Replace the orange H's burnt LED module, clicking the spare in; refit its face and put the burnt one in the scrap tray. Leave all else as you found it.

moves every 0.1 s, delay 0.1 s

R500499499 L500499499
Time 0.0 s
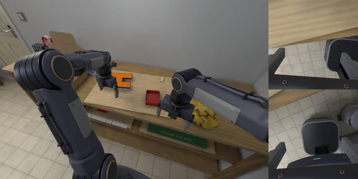C545 R542617321500600500585500447110e573538251 L464630379500600500585500447110e450541308

B502502503
B508508509
R500500499 B515517519
B523527528
B529534536
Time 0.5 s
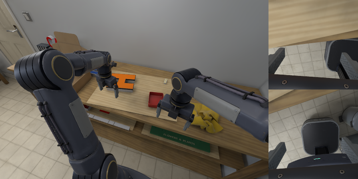C544 R542617321500600500585500447110e573538250 L464630379500600500585500447110e451541308

B534540543
B538546549
B540549552
B542550554
B542550555
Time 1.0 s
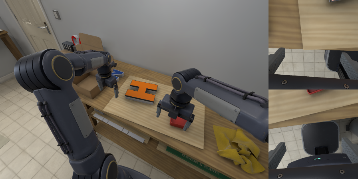C545 R542617321500600500585500447110e574538246 L464630379500600500585500447110e453541305

L501498497 B542551555
B539547550
B535542545
B531537540
B525529531
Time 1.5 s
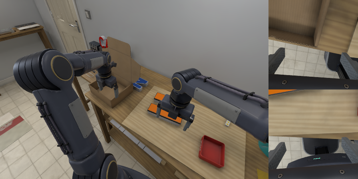C545 R542617320500600500585500447110e574538247 L464630378500600499585500447110e452541305

B518521523
B510511513
hold
hold
hold
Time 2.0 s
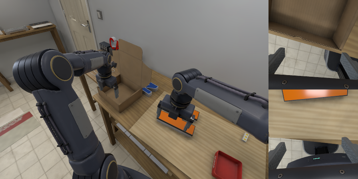C545 R543616320500600500585500447110e573538250 L464630378500600500585500447110e451540307

hold
hold
hold
hold
R506504505500500500468 L500499498500500500468
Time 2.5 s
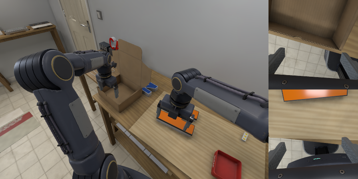C545 R542617321500600500585500447110e573538251 L464630379500600500585500447110e451541308

R512509513 L500499499
R520515522
R524518526
R527520530
R528521532501500500500
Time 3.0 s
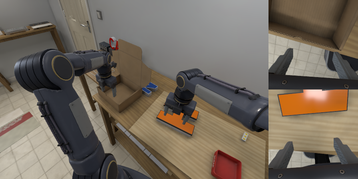C545 R551624331500600499585500447078e574542258 L464630379500600499585500447078e451541308

R528520530
R525518526
R519514520
R512509513
R506504506
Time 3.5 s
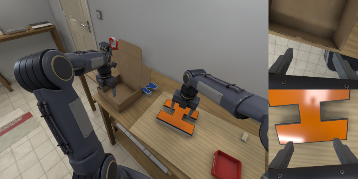C545 R563633345500600500585500447078e577551271 L464630379500600499585500447078e450541308

hold
hold
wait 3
R500499498 L501498497
hold
hold
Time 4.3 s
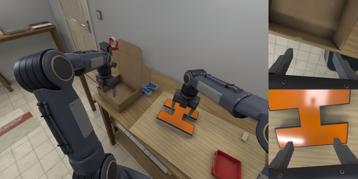C545 R564634346500600500585500447078e577552272 L464630378500600499585500447078e450541307

hold
R504506505
R507514512
R510522518
R510526519
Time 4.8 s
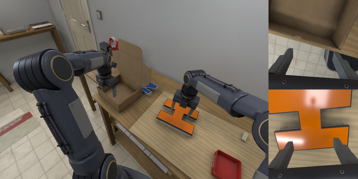C545 R566637349500600500585500447078e578555275 L464630378500600499585500447078e450541307

R508529514
R505529507
R501524502
R500520499
R500511499
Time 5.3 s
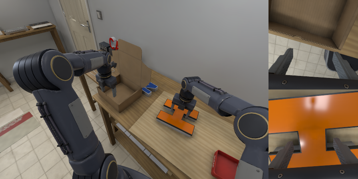C545 R569651355500600500585500447078e578564283 L464630378500600499585500447078e450540307

hold
hold
hold
R500499499500500500460
R500499499500500500460
R500500499500500500460
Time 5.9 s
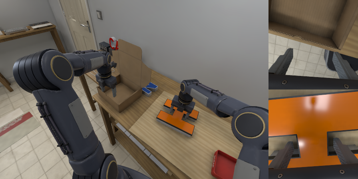C545 R569654356500600500585500447078e578565284 L464630378500600499585500447078e450540307

R500499498501500500460
R501499498501500500460
R501499499500500500490
R500494499500500500490 L503499498500502500500
R500482498500500501490 L509499498500505500500
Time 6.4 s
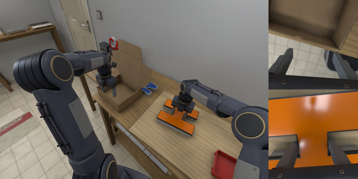C545 R569654356500600500585500447058e578565284 L464630378500600499585500447078e450541307

R500476489 L517498497500508500500
R499478476 L524498496501512500500
R498485462 L530498495501516500500
R498492450 L534498494500518500500
R498498445 L535498494500519500500
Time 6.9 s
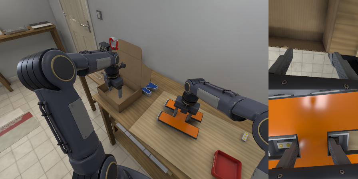C545 R568645344500600500585501447058e579556275 L476630377500600500571500430078e452540308

R498499444e508477463 L535497495500519500500
R497499443e508479461 L535497495500519500500
R498499444 L534498495500518500500
R498502446 L535498495500519500500
R498506452 L535498495500518500500
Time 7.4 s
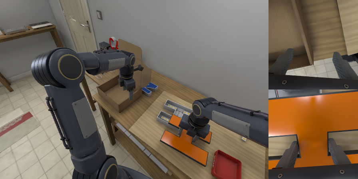C545 R567645315500600501585501447058e583542254 L494629375500600499543500410078e456542312

R499514464 L535498495501518499500
R499524481 L534498495500519499500
R500529493 L534498495500519500500
R500527498 L535498496500518500500
R500521499 L535498495500519500500
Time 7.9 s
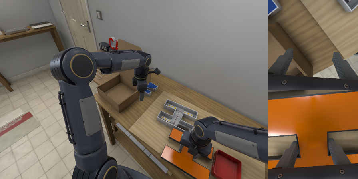C545 R566656302499600500585500447058e583541249 L513628373500600500509500400078e462544318

R500513499 L535498495500519500500
R500506499 L534498495501518500500
L534498495501518499500
L534498494500519499500
L534498495500519500500
